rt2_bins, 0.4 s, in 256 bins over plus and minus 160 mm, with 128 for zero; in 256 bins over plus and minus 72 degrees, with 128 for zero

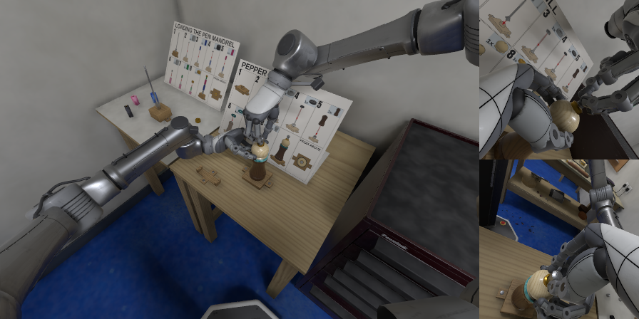R 570 -117 198, -1 -1 -100, -53 85 -1, 9, tips 16 34 134, 27 59 136, 6 60 135, -11 46 60. L 573 -114 144, -66 -75 -2, -75 66 0, 47, tips 13 -19 134, 26 -82 135, 7 -82 135, -11 -47 60. Base. Camera 134 -9 624, 64 -7 -76, -11 -99 0

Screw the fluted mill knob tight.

0 129 127 128 128 128 58 255 128 128 128 128 128 128 128 128 128 128 128 128 128 128 128 128 128 128 176 128 128 128 128 128 128 128 128 128 128 128 128 128 128 128
